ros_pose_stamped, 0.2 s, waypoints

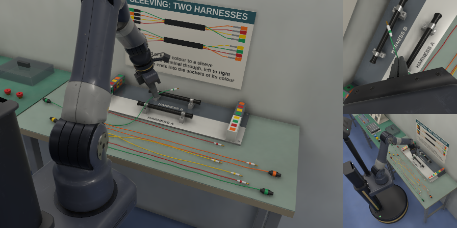R 555 65 78, 28 -21 -94, -62 -78 -1, 1. Base. Camera -381 -429 691, 76 34 -55, 44 -89 6
pose: {position: {x: 0.5547, y: 0.0649, z: 0.0780}, orientation: {x: 0.929, y: -0.324, z: 0.168, w: 0.055}}
gripper: {position: 0.0013}
base: {forward: 0.0000, left: 0.0000, turn_left: 0.000}

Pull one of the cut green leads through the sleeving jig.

pose: {position: {x: 0.5724, y: 0.1282, z: 0.0774}, orientation: {x: 0.923, y: -0.353, z: 0.144, w: 0.044}}
gripper: {position: 0.0002}
base: {forward: 0.0000, left: -0.0001, turn_left: 0.000}
